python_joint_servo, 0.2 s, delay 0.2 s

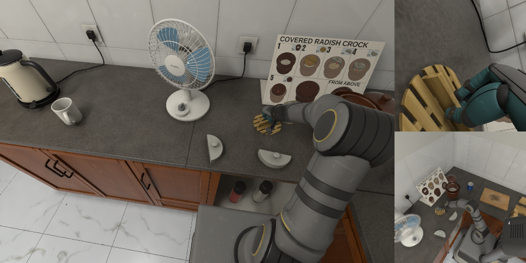R joints 20 31 11 106 62 8 -110, 570 -63 24, 18 -29 -94, 85 52 0, 4, tips 13 29 105, 18 45 106, 3 46 105. Torso joints 484. Base. Camera 13 169 643, 59 9 -80, 15 -99 0
arm.servo_j([0.343, 0.543, 0.184, 1.852, 1.084, 0.144, -1.921])
arm.gripper.move(0.004)
arm.move_thumb(0.013, 0.029, 0.105)
arm.move_index(0.018, 0.045, 0.106)
arm.move_middle(0.003, 0.046, 0.105)
torso.move(0.484)
base.move(0.000, 0.000, 0.000)

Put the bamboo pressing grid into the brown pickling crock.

arm.servo_j([0.168, 0.446, -0.028, 1.841, 0.938, 0.261, -1.693])
arm.gripper.move(0.000)
arm.move_thumb(0.014, 0.038, 0.102)
arm.move_index(0.018, 0.039, 0.104)
arm.move_middle(0.003, 0.043, 0.104)
